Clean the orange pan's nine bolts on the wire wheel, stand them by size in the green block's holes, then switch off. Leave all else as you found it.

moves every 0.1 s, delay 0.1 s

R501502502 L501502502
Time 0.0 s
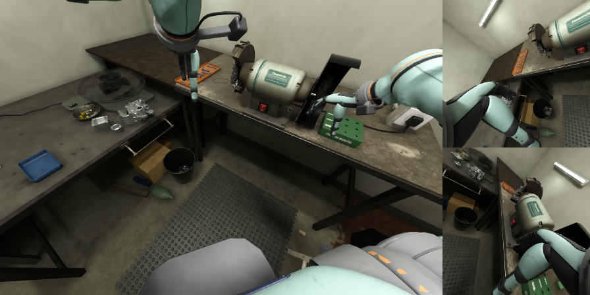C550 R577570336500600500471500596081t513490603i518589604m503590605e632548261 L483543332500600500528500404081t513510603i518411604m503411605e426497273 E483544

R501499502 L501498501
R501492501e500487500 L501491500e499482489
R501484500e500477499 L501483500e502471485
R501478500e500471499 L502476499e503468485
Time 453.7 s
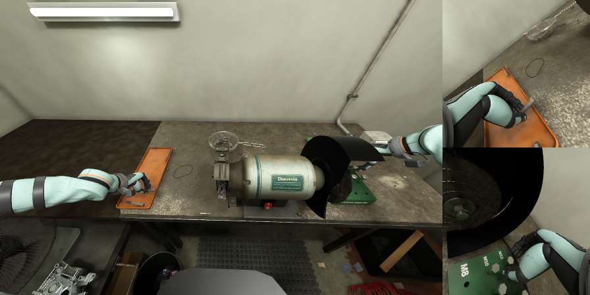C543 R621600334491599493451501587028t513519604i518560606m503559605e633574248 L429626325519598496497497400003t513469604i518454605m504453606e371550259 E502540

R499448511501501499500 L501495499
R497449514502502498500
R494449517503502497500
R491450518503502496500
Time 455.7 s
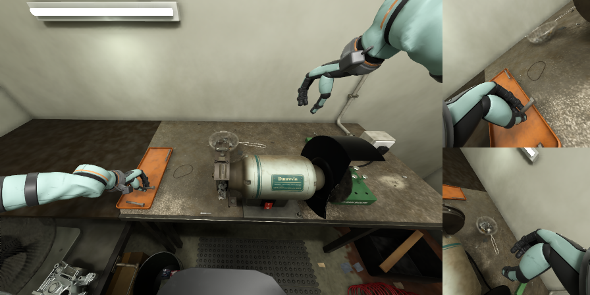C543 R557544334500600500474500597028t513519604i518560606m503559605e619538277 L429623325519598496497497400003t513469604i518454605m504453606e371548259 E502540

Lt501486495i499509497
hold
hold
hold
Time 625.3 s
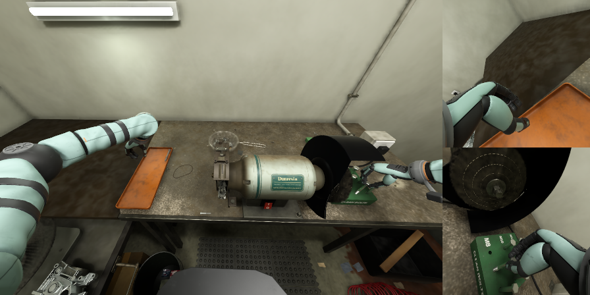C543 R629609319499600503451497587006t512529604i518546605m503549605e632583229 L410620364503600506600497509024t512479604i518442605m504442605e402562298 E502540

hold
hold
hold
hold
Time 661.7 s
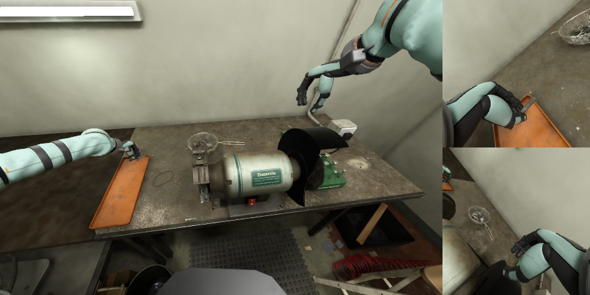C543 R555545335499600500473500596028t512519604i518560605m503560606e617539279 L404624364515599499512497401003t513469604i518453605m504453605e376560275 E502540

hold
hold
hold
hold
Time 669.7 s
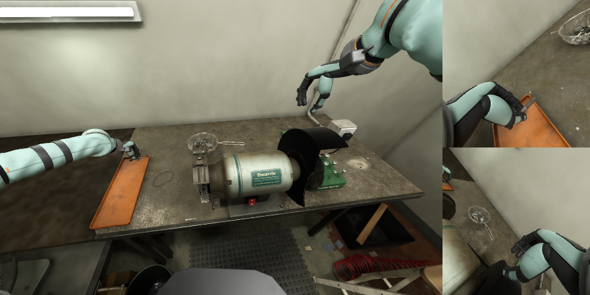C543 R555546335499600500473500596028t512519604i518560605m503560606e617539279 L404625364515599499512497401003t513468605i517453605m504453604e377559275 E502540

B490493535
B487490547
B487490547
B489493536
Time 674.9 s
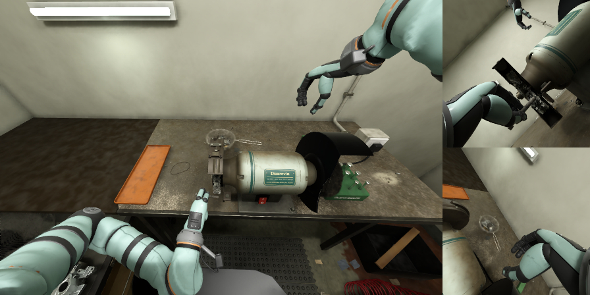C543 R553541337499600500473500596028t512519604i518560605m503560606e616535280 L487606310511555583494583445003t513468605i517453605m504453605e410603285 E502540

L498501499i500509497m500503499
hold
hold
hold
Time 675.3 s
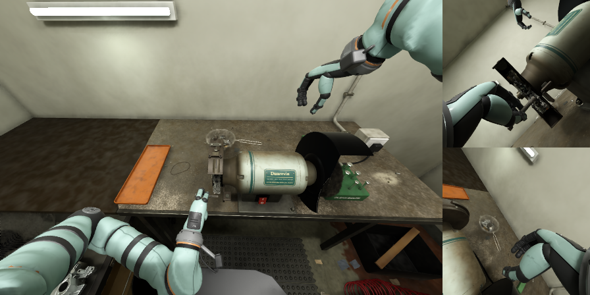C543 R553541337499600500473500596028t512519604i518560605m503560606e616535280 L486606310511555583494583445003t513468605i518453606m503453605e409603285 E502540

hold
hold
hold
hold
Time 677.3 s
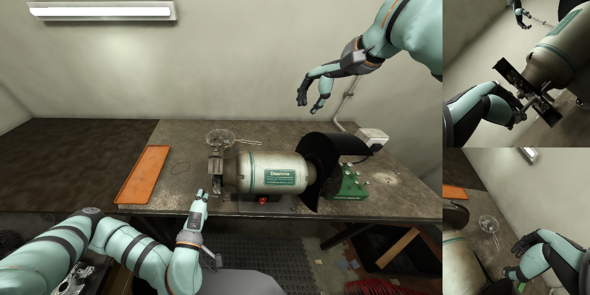C543 R553541337499600500473500596028t512519604i518560605m503560606e616535280 L486606310511555583494583445003t513468605i517453606m503453605e409603285 E502540

L500501501500501500500t501483493e501493507
L500501502i500511495e500494506
L499500503
L499500502
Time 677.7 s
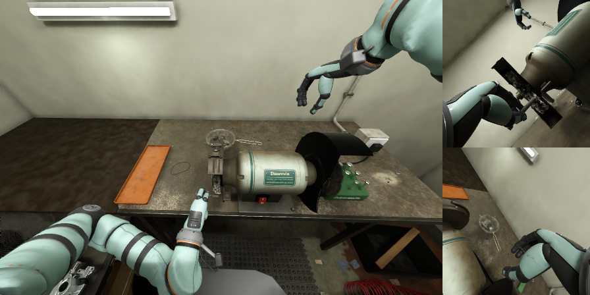C543 R553542337499600500473500596028t512519604i518560605m503560606e616535280 L487606311512555582493583445003t513468605i518453606m503453605e409601287 E502540

L499501501
L499501500
hold
hold
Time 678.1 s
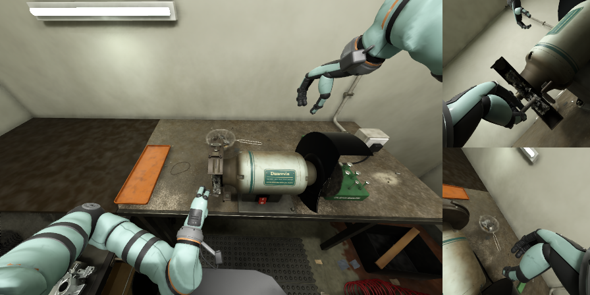C543 R553541337499600500473500596028t512519604i518560605m503560606e616535280 L487605312512555582493583445003t513468605i519454605m504452605e409601287 E502540

hold
hold
hold
hold
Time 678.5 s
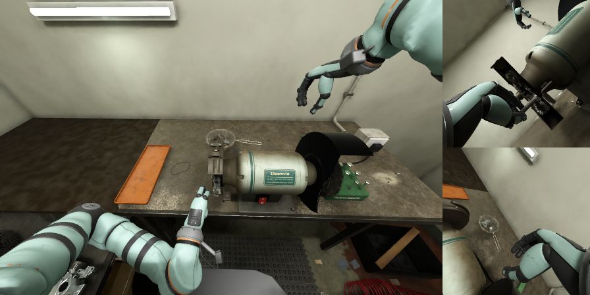C543 R553541337499600500473500596028t512519604i518560605m503560606e616535280 L487605312512555582493583445003t513468605i519454605m504452605e409601287 E502540

hold
hold
hold
Lt503482493i498509497m500506497
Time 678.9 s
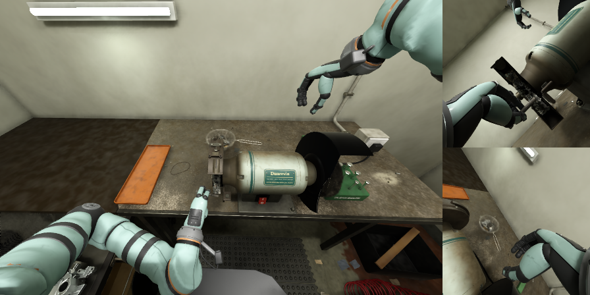C543 R553541337499600500473500596028t512519604i518560605m503560606e616535280 L487605312512555582493583445003t513468605i519454605m504452605e409601287 E502540

hold
hold
hold
Li499510496
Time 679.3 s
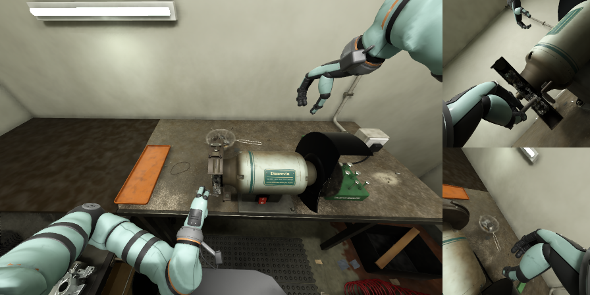C543 R553541337499600500473500596028t512519604i518560605m503560606e616535280 L487605311512555582493583445003t513468605i518453606m503453605e409601287 E502540

hold
hold
hold
L499500500
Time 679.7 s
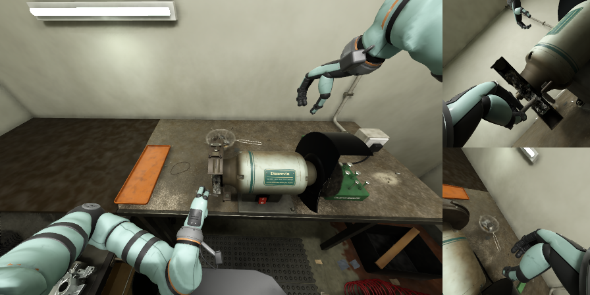C543 R553541337499600500473500596028t512519604i518560605m503560606e616535280 L487605311512555582493583445003t513468605i517453606m503453605e409601287 E502540

hold
hold
L499501500
hold
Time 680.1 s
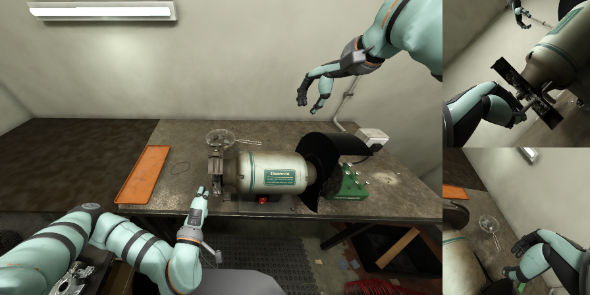C543 R553541337499600500473500596028t512519604i518560605m503560606e616535280 L487605312512555582493583445003t512468605i517454605m503453605e409600287 E502540

hold
hold
hold
hold
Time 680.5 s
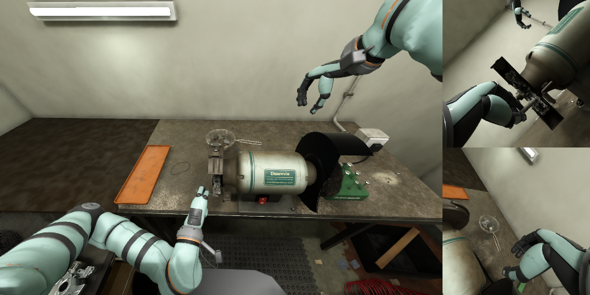C543 R553541337499600500473500596028t512519604i518560605m503560606e616535280 L487605312512555582493583445003t512468605i517454605m503452605e409600287 E502540

hold
hold
hold
hold
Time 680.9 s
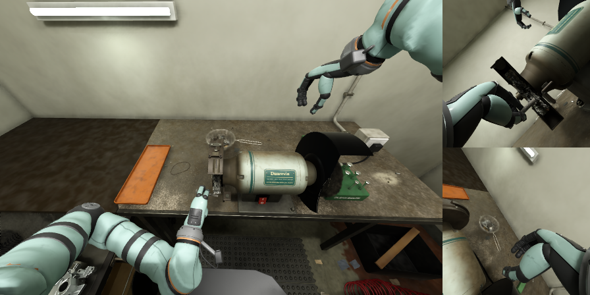C543 R553541337499600500473500596028t512519604i518560605m503560606e616535280 L487605312512555582493583445003t512468605i517454605m503452605e409600287 E502540

hold
hold
hold
hold
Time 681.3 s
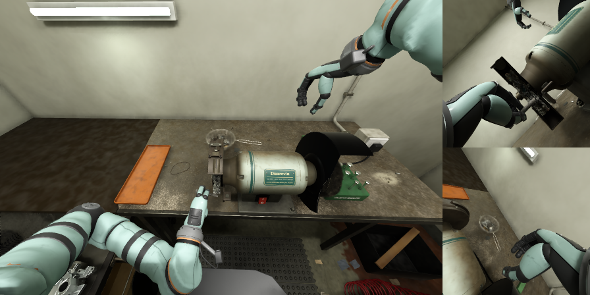C543 R553541337499600500473500596028t512519604i518560605m503560606e616535280 L487605312512555582493583445003t512468605i517454605m503452605e409600287 E502540

hold
hold
hold
hold
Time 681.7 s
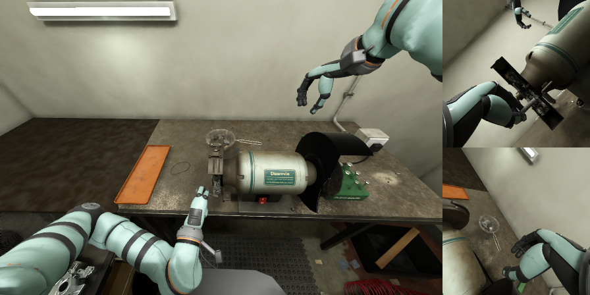C543 R553541337499600500473500596028t512519604i518560605m503560606e616535280 L487605312512555582493583445003t512468605i517454605m503452605e409600287 E502540

L499501499
hold
hold
hold
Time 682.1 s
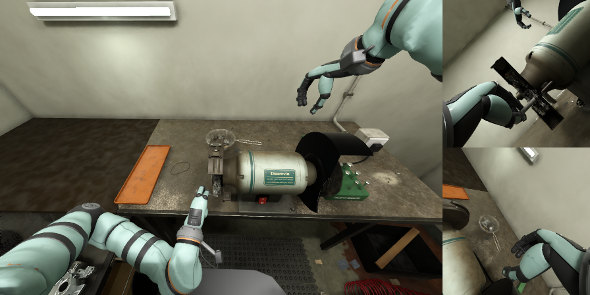C543 R553541337499600500473500596028t512519604i518560605m503560606e616535280 L487605312512555582493583445003t512468605i517454605m503452605e409600287 E502540

hold
hold
hold
hold
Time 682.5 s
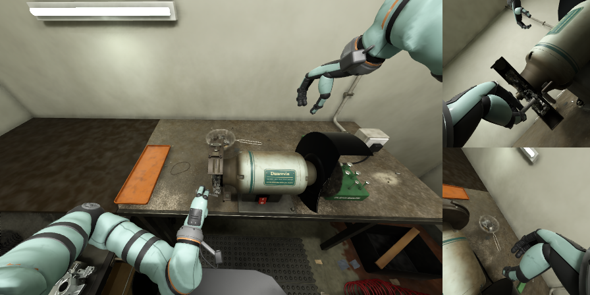C543 R553541337499600500473500596028t512519604i518560605m503560606e616535280 L487605312512555582493583445003t512468605i517454605m503452605e409600287 E502540

hold
hold
hold
hold
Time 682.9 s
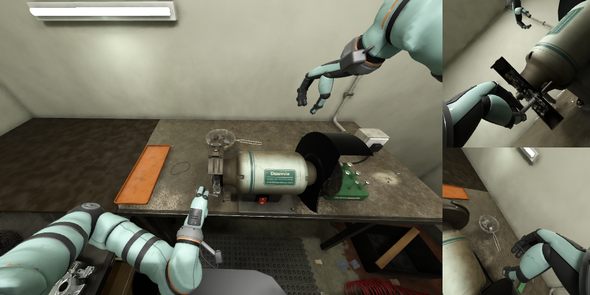C543 R553541337499600500473500596028t512519604i518560605m503560606e616535280 L487605312512555582493583445003t512468605i517454605m503452605e409600287 E502540

hold
hold
hold
hold
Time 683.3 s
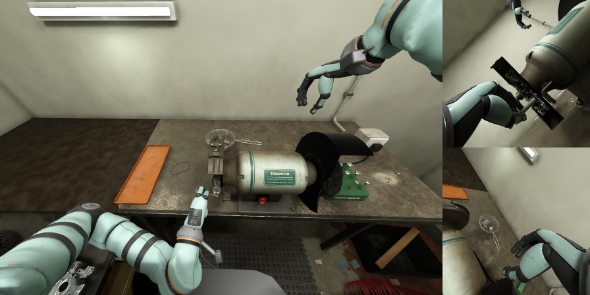C543 R553541337499600500473500596028t512519604i518560605m503560606e616535280 L487605312512555582493583445003t512468605i517454605m503452605e409600287 E502540

hold
hold
hold
hold
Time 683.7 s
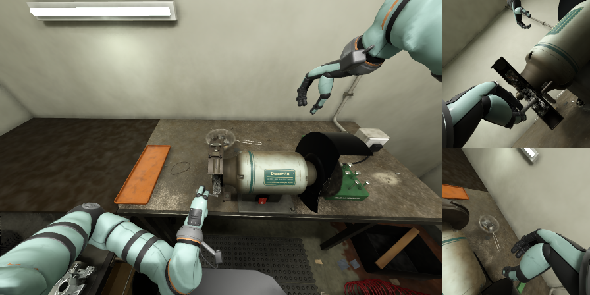C543 R553541337499600500473500596028t512519604i518560605m503560606e616535280 L487605312512555582493583445003t512468605i517454605m503452605e409600287 E502540

hold
hold
hold
hold
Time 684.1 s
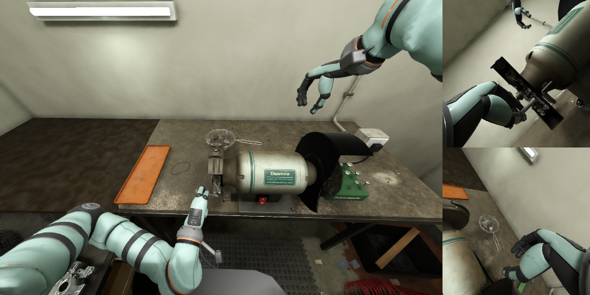C543 R553541337499600500473500596028t512519604i518560605m503560606e616535280 L487605312512555582493583445003t512468605i517454605m503452605e409600287 E502540

hold
hold
hold
hold
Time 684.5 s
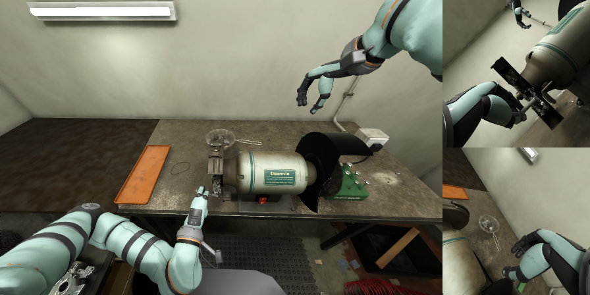C543 R553541337499600500473500596028t512519604i518560605m503560606e616535280 L487605312512555582493583445003t512468605i517454605m503452605e409600287 E502540

hold
hold
hold
hold
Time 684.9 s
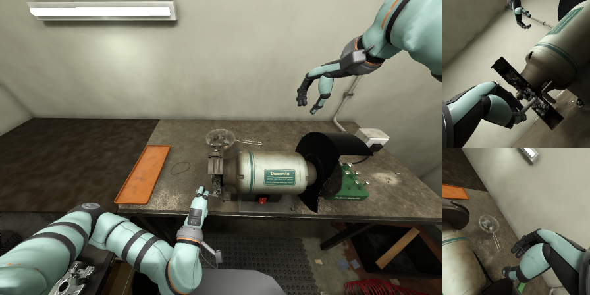C543 R553541337499600500473500596028t512519604i518560605m503560606e616535280 L487605312512555582493583445003t512468605i517454605m503452605e409600287 E502540

hold
hold
hold
hold
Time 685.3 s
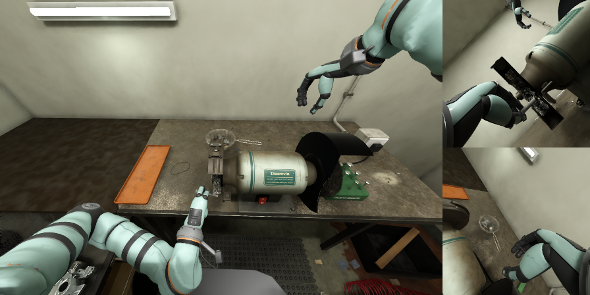C543 R553541337499600500473500596028t512519604i518560605m503560606e616535280 L487605312512555582493583445003t512468605i517454605m503452605e409600287 E502540

hold
hold
hold
hold
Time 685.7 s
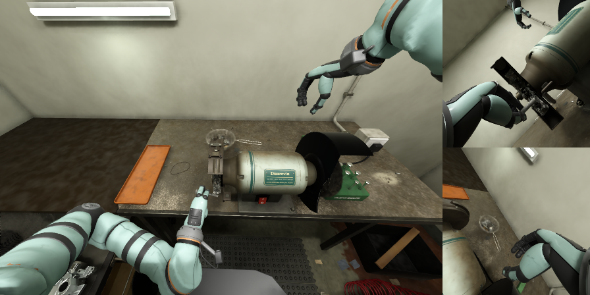C543 R553541337499600500473500596028t512519604i518560605m503560606e616535280 L487605312512555582493583445003t512468605i517454605m503452605e409600287 E502540

hold
hold
hold
hold
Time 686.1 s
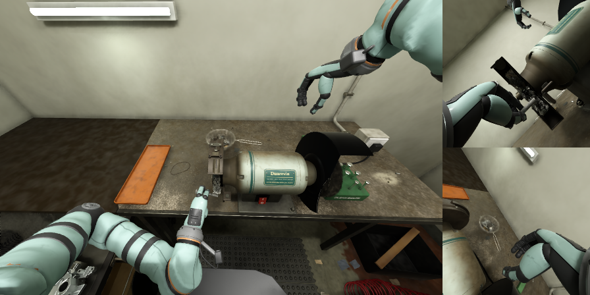C543 R553541337499600500473500596028t512519604i518560605m503560606e616535280 L487605312512555582493583445003t512468605i517454605m503452605e409600287 E502540

hold
hold
hold
hold
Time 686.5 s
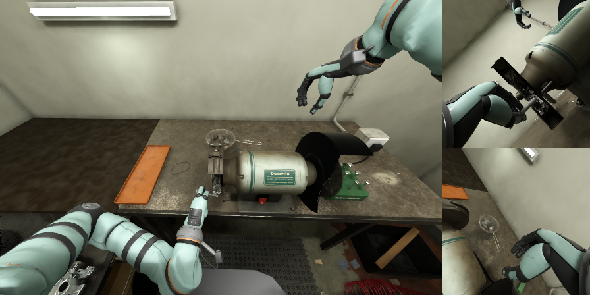C543 R553541337499600500473500596028t512519604i518560605m503560606e616535280 L487605312512555582493583445003t512468605i517454605m503452605e409600287 E502540

Lt505482493m501507496
hold
hold
hold
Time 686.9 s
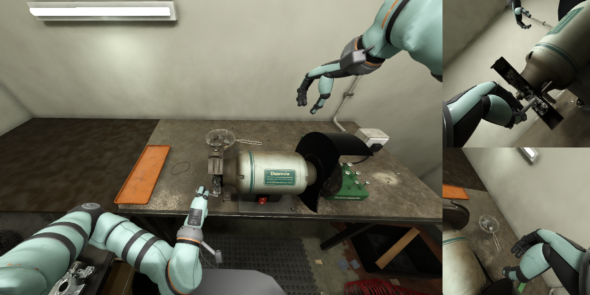C543 R553541337499600500473500596028t512519604i518560605m503560606e616535280 L487605312512555582493583445003t513469605i517454605m504453605e409600287 E502540

hold
hold
hold
hold
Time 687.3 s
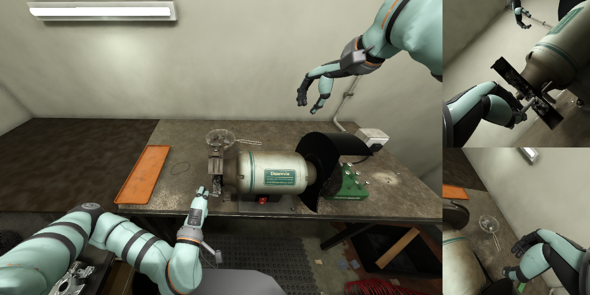C543 R553541337499600500473500596028t512519604i518560605m503560606e616535280 L487605312512555582493583445003t513469605i517454605m504453604e409600287 E502540

hold
hold
hold
hold
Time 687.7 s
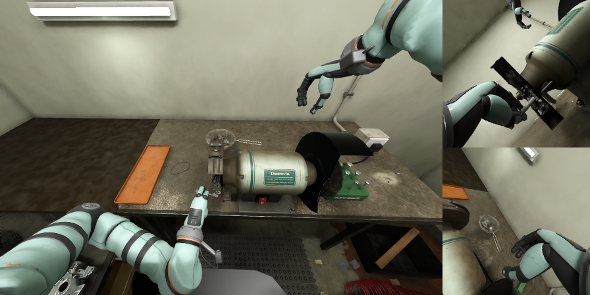C543 R553541337499600500473500596028t512519604i518560605m503560606e616535280 L487605312512555582493583445003t513469605i517454605m504453604e409600287 E502540

hold
Lt503482493m500505498
hold
hold
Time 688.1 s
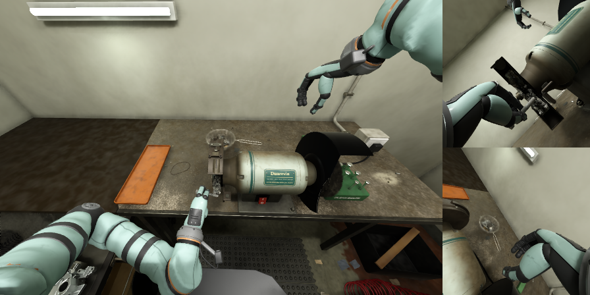C543 R553541337499600500473500596028t512519604i518560605m503560606e616535280 L487605312512555582493583445003t513469605i517454605m504453604e409600287 E502540

hold
hold
hold
hold
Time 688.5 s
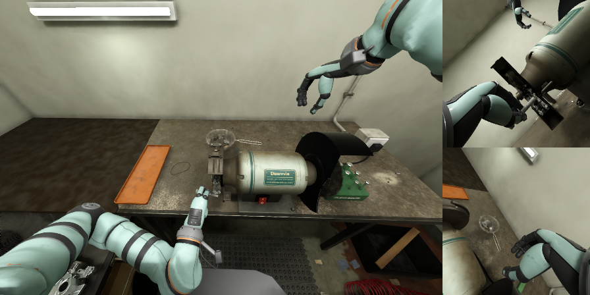C543 R553541337499600500473500596028t512519604i518560605m503560606e616535280 L487605312512555582493583445003t513468605i517454605m504453604e409600287 E502540

hold
hold
hold
hold
